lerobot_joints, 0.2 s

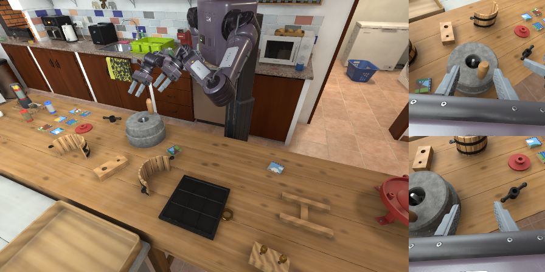R joints -5 5 1 120 -47 -60 -151, 521 -124 179, 68 31 -67, 41 -91 0, 56. L joints 53 35 -89 135 10 -104 -98, 418 39 255, 78 7 -62, 9 -100 0, 56. Torso joints 849. Base. Camera 609 921 636, -35 -70 -62, -89 45 -1
{"right_j1.pos": -5.3, "right_j2.pos": 5.0, "right_j3.pos": 0.8, "right_j4.pos": 120.3, "right_j5.pos": -46.6, "right_j6.pos": -59.6, "right_j7.pos": -150.6, "right_grip.pos": 51, "left_j1.pos": 53.3, "left_j2.pos": 35.1, "left_j3.pos": -88.8, "left_j4.pos": 135.1, "left_j5.pos": 10.2, "left_j6.pos": -104.3, "left_j7.pos": -97.7, "left_grip.pos": 51, "t1.pos": 848.5, "forward.pos": 0.0, "left.pos": 0.0, "turn_left.pos": 0.0}

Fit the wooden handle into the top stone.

{"right_j1.pos": -5.1, "right_j2.pos": 4.8, "right_j3.pos": 1.0, "right_j4.pos": 120.3, "right_j5.pos": -46.9, "right_j6.pos": -59.7, "right_j7.pos": -150.4, "right_grip.pos": 51, "left_j1.pos": 53.1, "left_j2.pos": 36.1, "left_j3.pos": -87.3, "left_j4.pos": 137.8, "left_j5.pos": 10.9, "left_j6.pos": -106.2, "left_j7.pos": -99.6, "left_grip.pos": 51, "t1.pos": 847.8, "forward.pos": 0.0, "left.pos": 0.0, "turn_left.pos": 0.0}
